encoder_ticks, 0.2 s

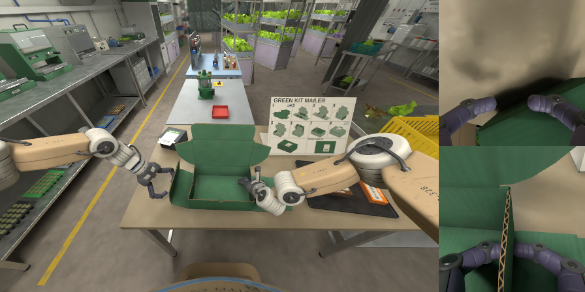R joints 79 16 -130 98 -18 -62 -121, 481 -132 7, 75 10 -66, 5 -99 -9, 0, tips 0 -7 129, 0 8 130. L joints 81 40 -106 79 -47 22 -77, 420 207 36, -5 -53 -85, 87 -44 22, 35, tips 0 26 129, 0 -26 131. Torso joints 522. Base. Head 0 44. Camera 102 3 595, 72 0 -70, 0 -100 0
2945,2231,563,3164,1839,1346,667,0,0,-7,129,0,8,130,2967,2503,841,2952,1511,2302,1170,35,0,26,129,0,-26,131,522,0,0,2048,2049,2549

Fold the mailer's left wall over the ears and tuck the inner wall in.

2944,2210,520,3155,1895,1323,658,0,0,3,122,0,-11,118,2987,2513,839,3009,1537,2270,1097,36,0,27,130,0,-26,131,521,0,0,2048,2047,2548
